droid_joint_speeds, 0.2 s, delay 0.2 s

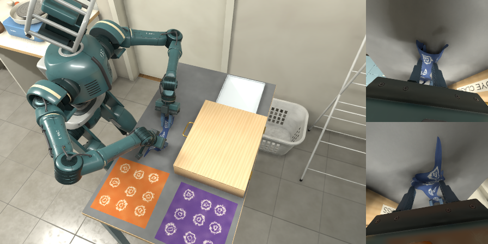R joints 91 42 -113 111 -83 43 -28, 404 -67 16, 0 48 -88, -100 1 0, 61. L joints 70 40 -87 114 -101 60 -15, 393 37 16, 4 -47 -88, 100 7 1, 25. Torso joints 351. Base. Camera 827 -661 1091, -27 55 -79, 92 38 -5

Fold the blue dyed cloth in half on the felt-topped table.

[0.00, 0.00, 0.00, 0.00, 0.00, 0.00, 0.00, 0.42, 0.01, -0.03, 0.01, -0.07, 0.04, 0.03, -0.05, 0.68, 0.000, 0.000, 0.000, 0.00]
